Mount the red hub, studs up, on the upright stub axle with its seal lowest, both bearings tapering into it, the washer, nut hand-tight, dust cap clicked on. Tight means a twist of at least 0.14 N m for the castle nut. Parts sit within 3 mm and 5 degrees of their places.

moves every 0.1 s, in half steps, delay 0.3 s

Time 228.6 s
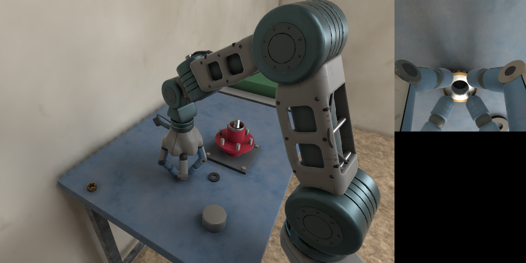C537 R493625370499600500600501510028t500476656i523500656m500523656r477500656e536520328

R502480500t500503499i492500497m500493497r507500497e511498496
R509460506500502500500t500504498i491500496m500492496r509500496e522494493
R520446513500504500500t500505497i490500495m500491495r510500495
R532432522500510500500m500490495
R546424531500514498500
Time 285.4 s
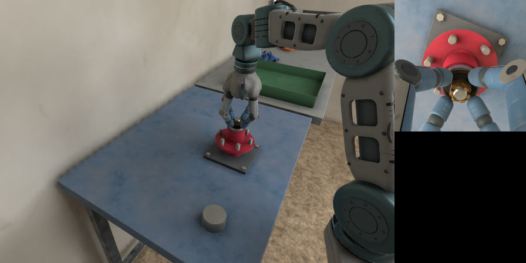C537 R535597398500600500434500575032t500474657i526500657m500526657r474500657e566521334

R498498500500384500500
R500500500500384500500e508508502
R500500500502384500500
R502500500502390500500
R500500500500428500500
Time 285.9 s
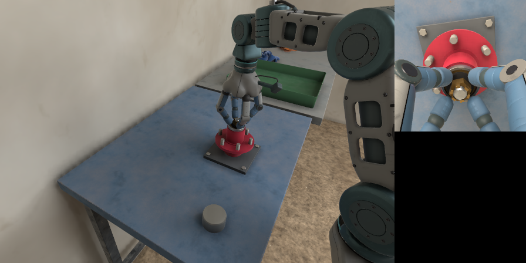C537 R535597398500600499402500478032t500474657i526500657m500526657r474500657e567522334

R500500500500472498500
hold
hold
Rt500504500i496500500m500497500r504500500
hold
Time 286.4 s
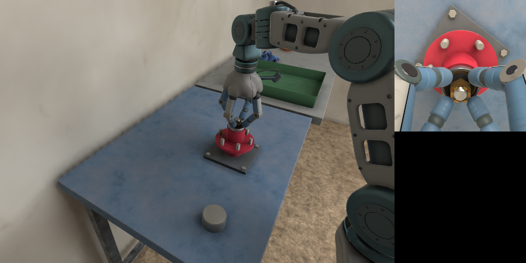C537 R535597398501600500436500423032t500474657i526500657m500526657r474500657e569523334

Rt500504500m500497500r504500500
Rt500504500i496500500m500497500r504500500
Rt500504500i496500500m500497500r505500500
Rt500504500m500496500r499500500
Rt500499500m500501501r499500500
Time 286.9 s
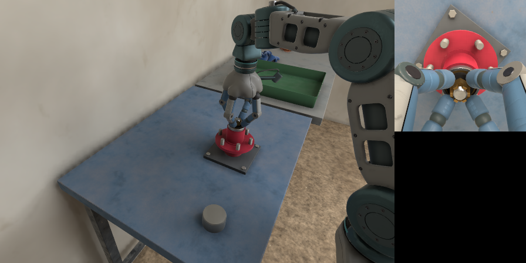C537 R535597398501600500435501424025t500478657i523500657m500523657r478500657e568523334

Rt500506497i492500496m500492496r510500495
Rt500511494i485500492m500484492r519500491
Rt500512494i484500491m500482491r520500490
R500500500500504500500
R500498500500542502500i485500492m500484492r518500491
R500498500500584502500
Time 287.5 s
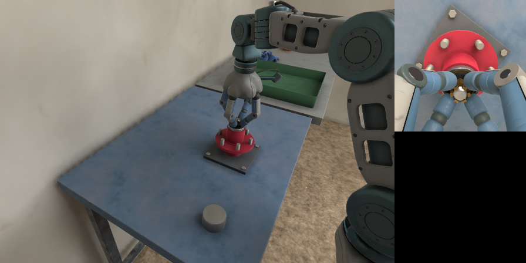C537 R535597398501600500435501424020t500481657i519500656m500520657r480500657e568523334

R500500500500606500500t500511495i484500492m500483491r519500491
R498500500500612500500t500513494i481500490m500480489r522500489e498500500
R500498500500612500500t500514492i479500488m500478487r524500487
R500498500500612500500t500515492i478500487m500477487r525500486
R500500500500612500500
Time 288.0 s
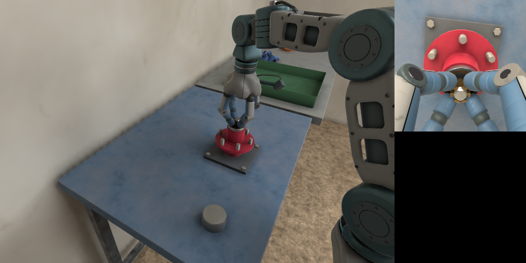C537 R535597398500600500403500475019t500481657i519500656m500520657r480500657e568522334

R500498500500612502500
R500498500500612502500
R500498500500612500500
R500498500500612500500e498498501
R500498500500612500500
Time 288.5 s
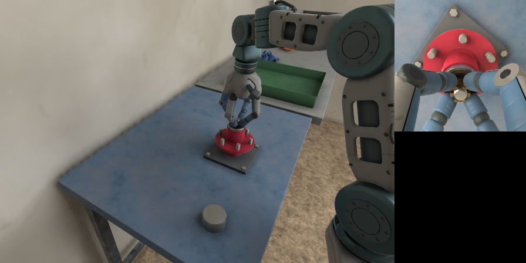C537 R535597398500600500429500570019t500482656i519500656m500520656r480500657e567521334

R500498500500612502500
R500500500500612502500
R502498500500612500500
R502498500500608500500
R502498500500586500500
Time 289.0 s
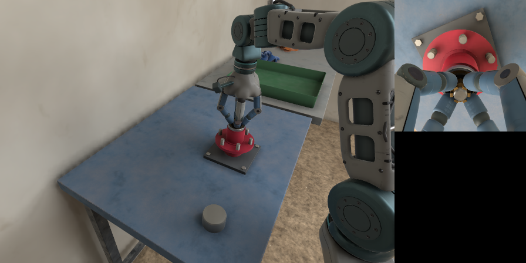C537 R535597398500600500524500597019t500482656i519500656m500520656r480500657e565520333

R502498499500560500500
R502498499500546500500
R502498499500542500500e504500499
R502498499500540500500
R502498499500540500500
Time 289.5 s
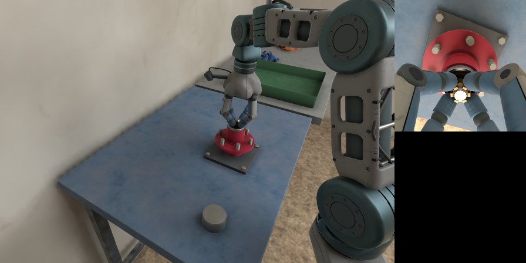C537 R535597398500600500585500552019t500482656i519500656m500520656r480500657e563519333

R500498498500542500500
R502498499500542500500
R502498499500532500500
R500498498500522500500
R502498499500516500500
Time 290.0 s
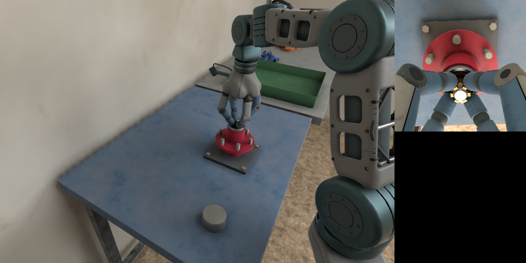C537 R535597398500600500599500517019t500482656i519500656m500520656r480500657e562519332

R500500500500496500500
hold
hold
hold
hold
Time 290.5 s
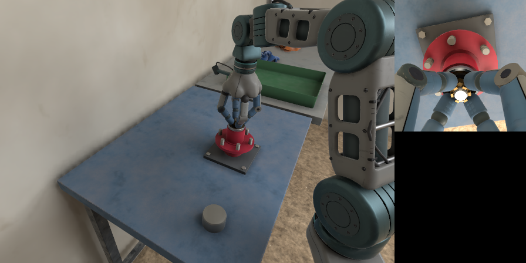C537 R535597398500600500600500507018t500482656i519500656m500520656r480500657e562518332

Rt500510496i483500492m499484492r518500491
Rt500503499i495500498m500495498r505500498
Rt500499500i501500500m500501500r499500500
Rt500497500i503500500m500503500r497500500
Rt500496500i504500500m500504500r496500500
hold
Ri501500500m500501500
Rt500498500i501500500m500501500r498500500
Rt500498500i502500500m500501500
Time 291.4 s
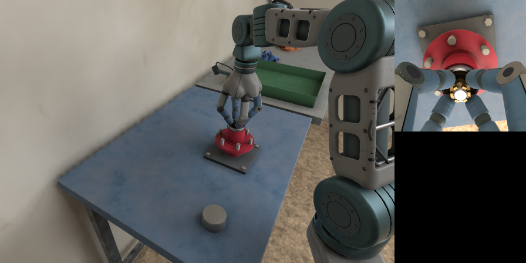C537 R535597398500600500600500507026t500478657i523500657m500523657r476500657e562518332

Rm500502501
Rt500498501
hold
Rt500499500
hold
Ri500500501
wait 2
R500486498t500493500i508500500m500508500r492500500
R499472496t500481500i519500500m500519500r481500500
R494466482502500500500
R488470464504500501500
R480484438510498502500
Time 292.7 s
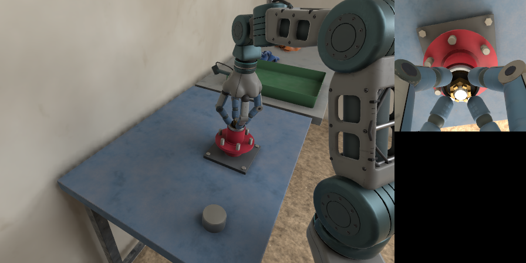C537 R535596398500600500600500507036t500472657i527500658m500527658r473500658e562518332

R474498418515498506500
R471512405519496509500
R471522398519496509500
R469528398518496510500e557500415
R469530398518496512500e567510427
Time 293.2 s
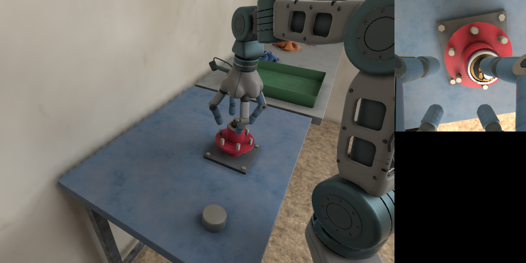C537 R531591386497600507600502508071t500455657i545500658m500545658r455500658e565514318

R471530398517496514500
R472530401515496514500e575528462
R477526423510496511500e565524493
R485518449506496508500e549508526
R489514460504498507500e537492544
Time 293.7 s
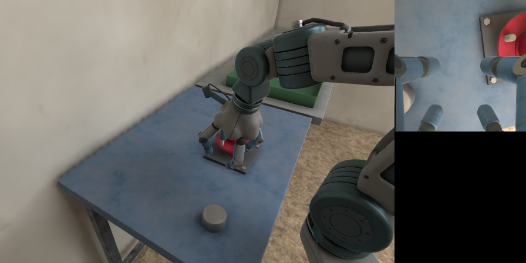C537 R522598359487596525599510513071t500455657i545500658m500545658r455500658e581515296

R489512460504498507500e527486543
R488512456504498507500e516486535
R482516444506496510500e507486530
R479518433507494512500e496486524
R483514441508496510500e491490510
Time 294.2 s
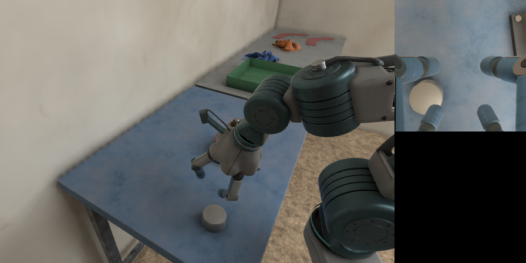C537 R517603345478592533597517516071t500455657i545500658m500545658r455500658e594517302

R487508458504496507500e492494500
R492506480
R497502493
hold
hold
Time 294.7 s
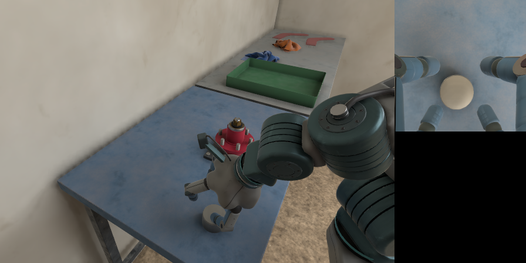C537 R513606331470587538595524520071t500455657i545500658m500545658r455500658e593514307

R503508503490500491500
R505518505479500483500e479494476
R503524507474500479500e464494477
R504526507472500479500e455496491
R502526509472500479500
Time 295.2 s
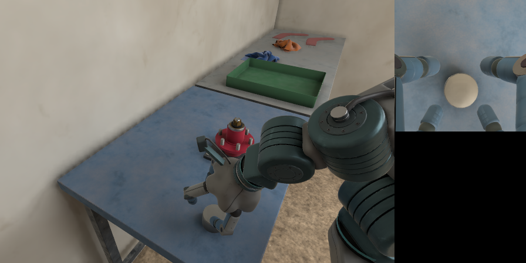C537 R513607330471589535595523520071t500455657i545500658m500545658r455500658e592513306

R502526509473500477500
R503526505473498477500
R501528504476500480500
R500534502484500488500
R500536500
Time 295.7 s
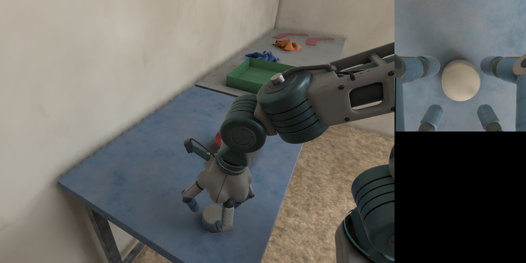C537 R514614331491599512598508516071t500455657i545500658m500545658r455500658e579513305

R502530500
R500522500
hold
R500502500
hold
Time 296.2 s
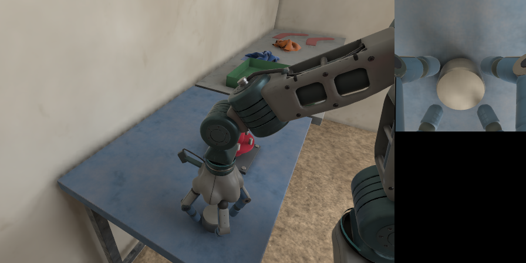C537 R515623332500600499599500516071t500455657i545500658m500545658r455500658e568515310

hold
Rt500505500i494500500m500494500r505500500
hold
R500500500i494500500m500494500r505500500
Rt500504500i494500500m500494500r505500500
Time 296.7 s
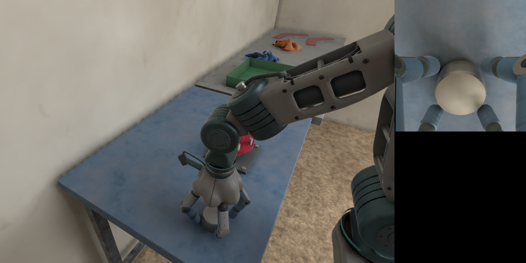C537 R515624332500600500599500516071t500455657i545500658m500545658r455500658e568515310

Rt500504500i494500500m500494500r505500500
Rt500504500i494500500m500494500r505500500
Rt500501500i497500499m500498499r502500499
Rt500507498i486500495m500487495r513500496
Rt500515494i475500489m500475489r524500490
Rt500520492i468500485m500469485r531500486
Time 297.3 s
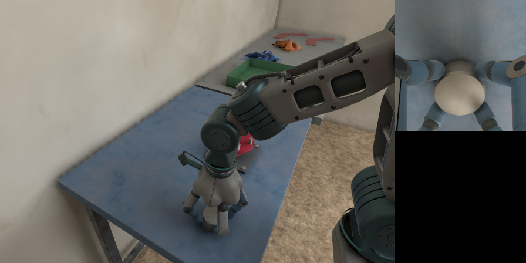C537 R515624332500600500599500516055t500462657i536500658m500536658r463500657e568515310

hold
Rm500470486
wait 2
R500490500
R501478502
R504466511
R507456522500502500500
R511448540500508500500
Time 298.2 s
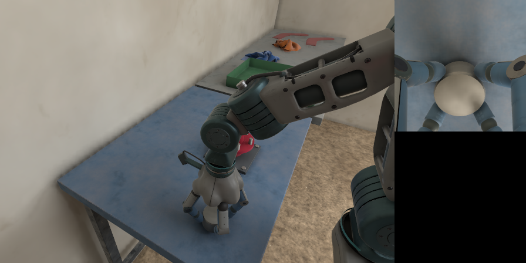C537 R515623332500600500599500516052t500464656i535500657m500535657r464500657e568515310

R516444555500512500500
R521444569500514500500
R523442575500516498500
R524444582500518498500
R523446584500518500500
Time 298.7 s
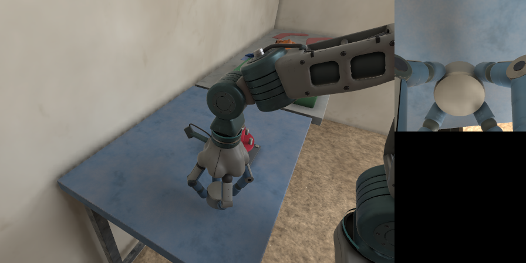C537 R518610341499600500600501510052t500464656i535500657m500535657r464500657e574514309

R525450586500516500500
R527454587500516498500
R526458588500518498500
R526462590502518500500
R527466593502518500500e487518548
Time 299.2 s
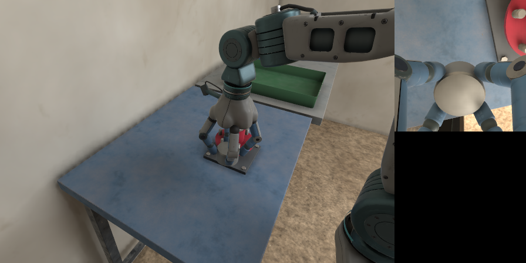C537 R525595363499600499600501494052t500464656i535500657m500535657r464500657e575514313

R528472591500516498500e485522554
R526482582500514498500
R520490571502512500500
R513498550502510500500
R509502533
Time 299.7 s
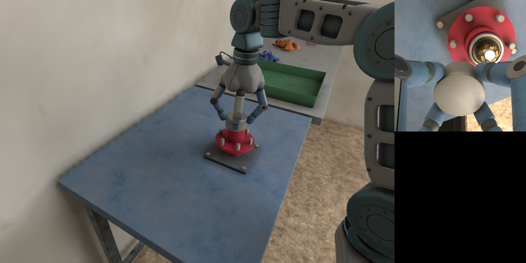C537 R532586388500600499598500479052t500464656i535500657m500535657r464500657e571518325

R504502517
hold
R500498500
hold
hold
